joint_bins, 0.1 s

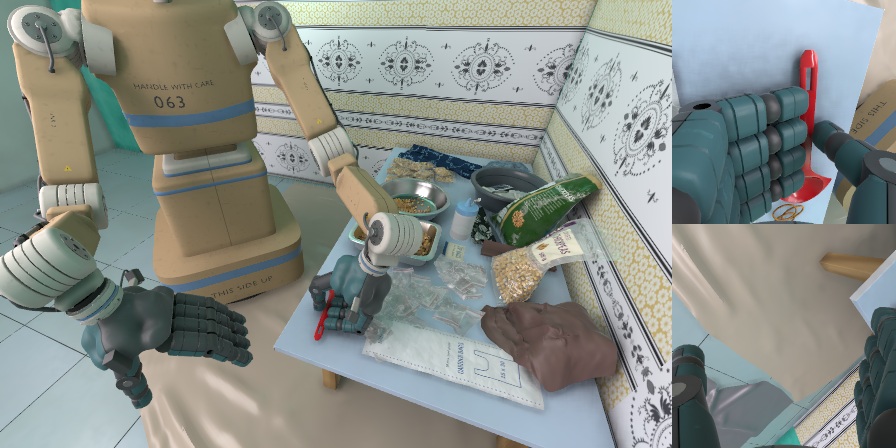R joints 56 13 78 32 -99 -71, 697 -109 76, 9 34 -94, 0 94 34, 156, tips 0 -96 181, 43 93 184, 14 93 184, -14 93 184, -43 93 184. L joints 61 19 53 -143 105 -120, 651 190 10, -26 -30 -92, -57 -72 40, 5, tips 0 41 181, 43 10 167, 14 10 167, -14 10 167, -43 10 167. Torso joints 82. Camera 1057 17 575, -74 32 -59, 40 92 -1

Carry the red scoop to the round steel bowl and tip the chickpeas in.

128 128 128 128 128 128 255 128 128 128 128 128 128 128 128 128 128 128 128 128 128 128 128 128 128 128 128 128 17 128 133 129 128 128 128 128 128 128 128 128 128 128 128 128 128
